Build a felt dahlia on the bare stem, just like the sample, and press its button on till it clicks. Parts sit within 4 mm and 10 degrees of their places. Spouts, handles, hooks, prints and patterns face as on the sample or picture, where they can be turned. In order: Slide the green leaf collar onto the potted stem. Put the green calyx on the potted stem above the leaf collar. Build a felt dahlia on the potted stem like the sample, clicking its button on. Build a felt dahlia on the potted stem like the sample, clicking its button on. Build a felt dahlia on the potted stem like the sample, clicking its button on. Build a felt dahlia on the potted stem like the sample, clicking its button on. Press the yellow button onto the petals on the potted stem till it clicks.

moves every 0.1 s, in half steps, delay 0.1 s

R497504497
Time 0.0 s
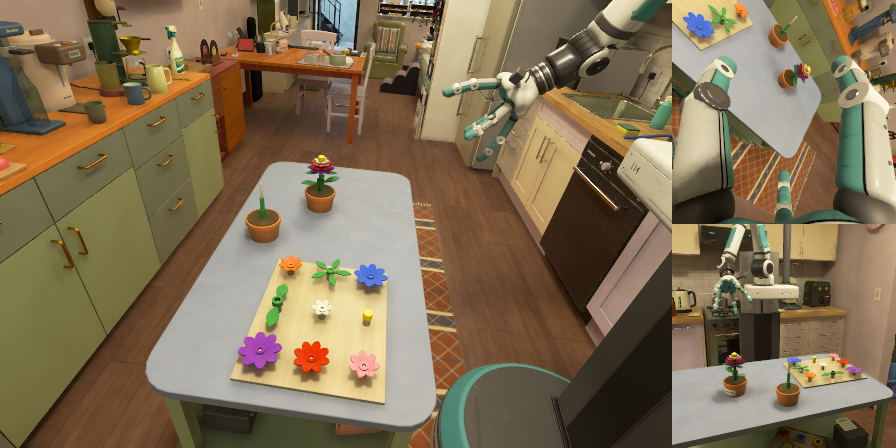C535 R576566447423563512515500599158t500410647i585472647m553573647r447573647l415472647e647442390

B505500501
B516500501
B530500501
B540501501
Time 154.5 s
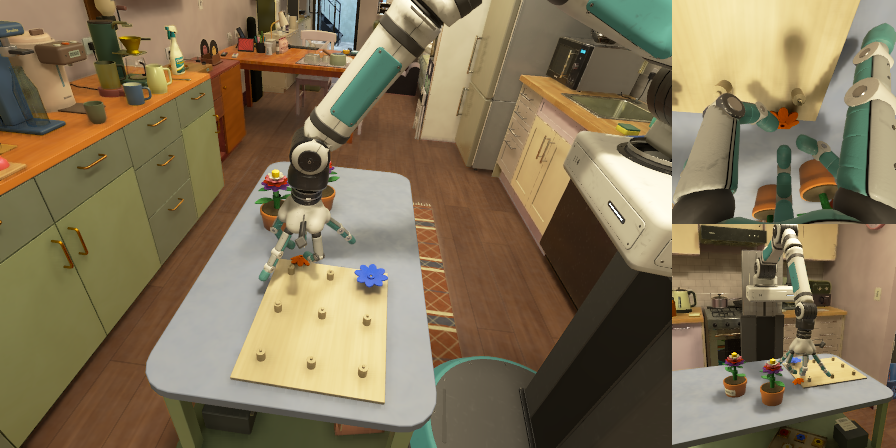C535 R488629402493599510441488580032t500476632i610464632m514519633r486519632l387464629e553490389

Ri504499496
R496504505498500499500
R494506508497500497500
R493508512494500495500
R490512515492500494500
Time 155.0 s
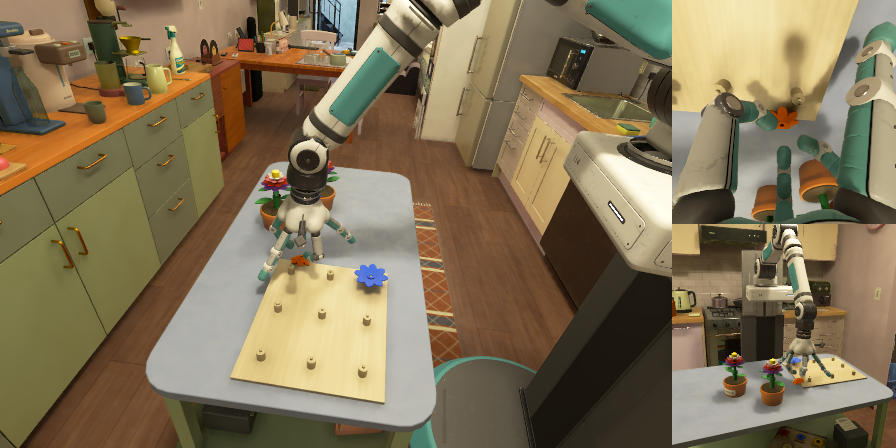C535 R487630403495600508441490580033t500475632i611464631m514520633r486520632l387464629e553491390

R488516518491500492500
R488518518488500493500
R488520518488500493500
R486520520491500492500
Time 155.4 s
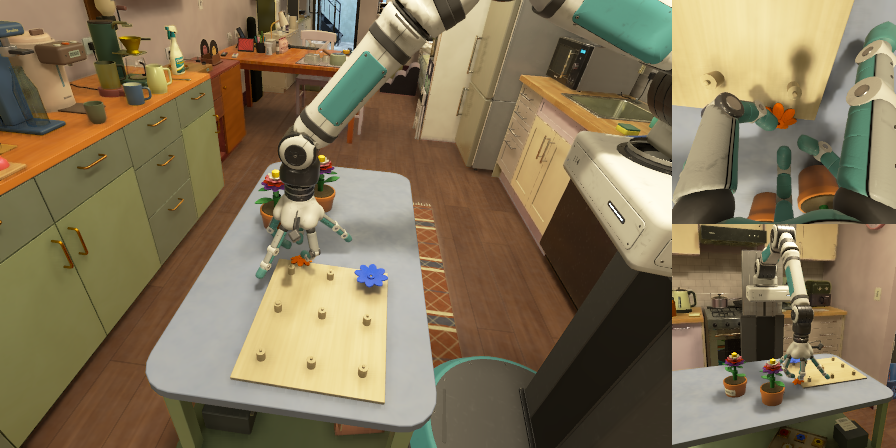C535 R486632406499600502441498581033t500475632i611464631m514520633r486520632l387464629e551496394

R488520518491500492500
R489518517491500492500
R493514512494500495500
R494510508494500498500
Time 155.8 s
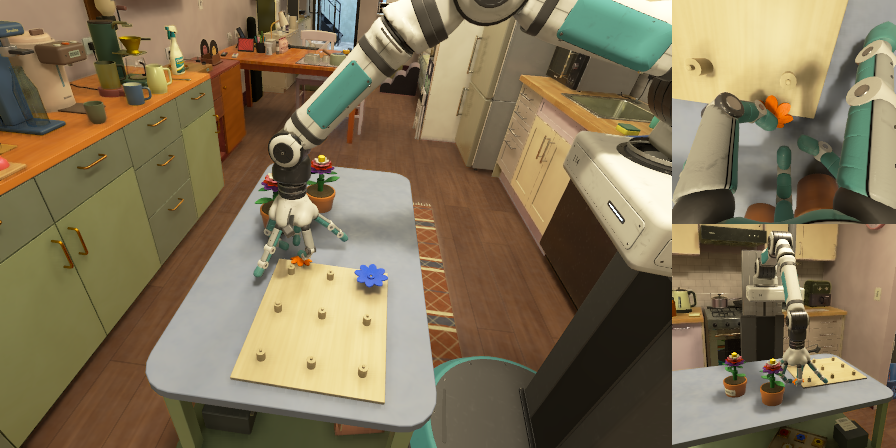C535 R484635409505600494441508580033t500475632i611464631m514520633r486520632l387464629e549504398

hold
hold
R496504502
hold
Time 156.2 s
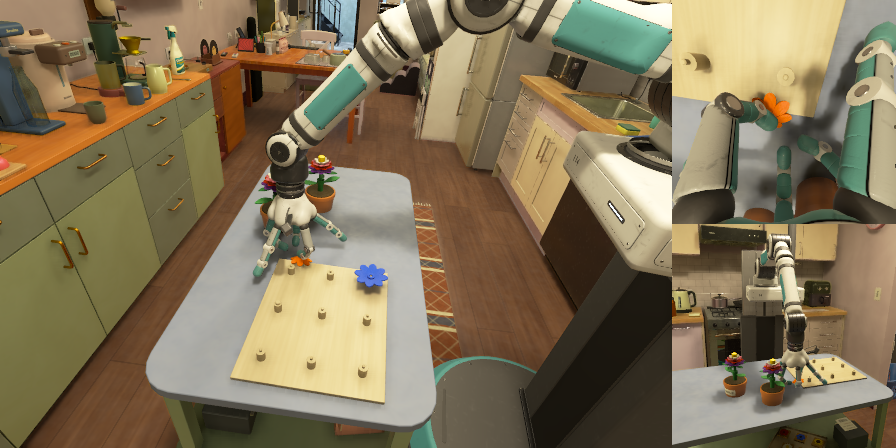C535 R484636410506599492441510580033t500475632i611464631m514520633r486520632l387464629e549506399

hold
R499504504
R502504507500502500500
R504504511
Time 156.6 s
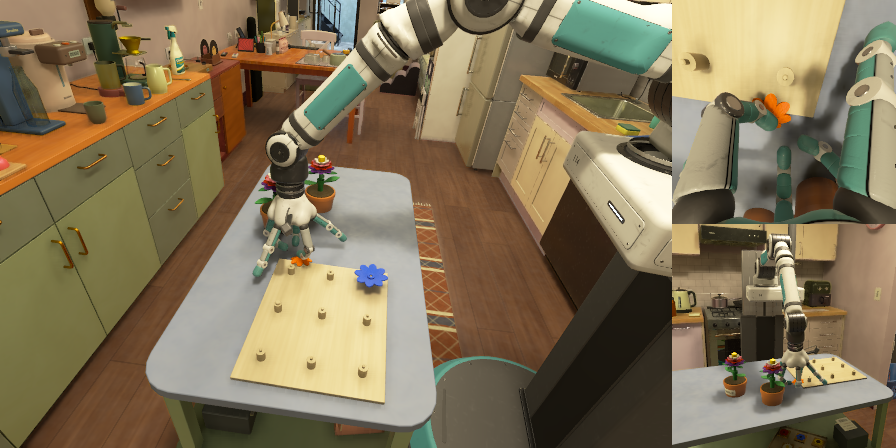C535 R484636410506599492441510580033t500475632i611464631m514520633r486520632l387464629e549505399

R507506514500504500500
R512506517500504500500
R515506520500506500500
R517508524500506500500
